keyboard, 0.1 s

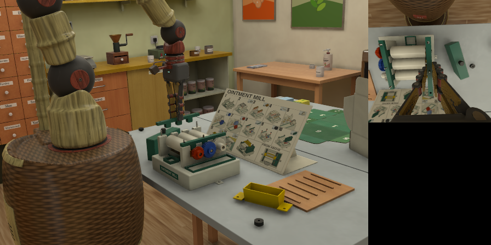R -41 359 1348, 0 100 1, -56 -1 83, 13. Base. Camera 1254, -2 28 96, 100 6 0

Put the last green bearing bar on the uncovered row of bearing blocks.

> d1 f2 x13
